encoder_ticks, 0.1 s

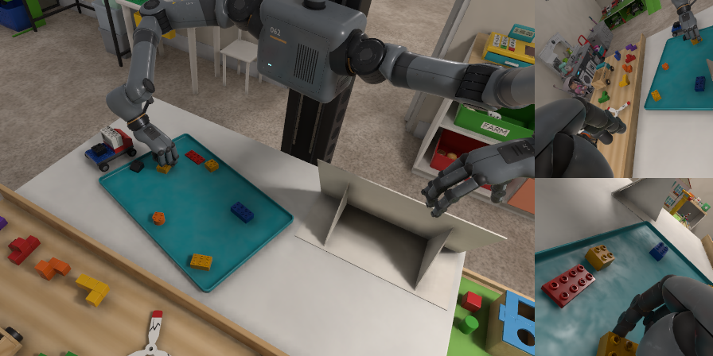R joints 43 71 -54 107 111 -60 -63, 496 -189 787, 0 3 -100, -8 100 3, 14, tips 16 25 123, 25 67 124, 6 44 74, -13 40 66. L joints 41 99 -8 67 122 -104 -51, 462 560 1162, 0 0 -100, -62 78 0, 96, tips 17 13 122, 29 -106 123, 6 -107 125, -18 -107 121. Torso joints 579. Base. Camera 1008 502 1607, -59 -36 -72, -59 80 8
2539,2854,1434,3267,3311,1369,1329,14,16,25,123,25,67,124,6,44,74,-13,40,66,2518,3170,1963,2815,3440,863,1467,96,17,13,122,29,-106,123,6,-107,125,-18,-107,121,579,0,0,2048

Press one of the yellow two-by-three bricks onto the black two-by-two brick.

2539,2854,1434,3267,3311,1369,1329,0,20,51,115,23,42,115,6,44,71,-13,40,63,2518,3170,1962,2815,3440,863,1467,96,17,13,122,29,-106,123,6,-107,125,-18,-107,121,579,0,0,2048
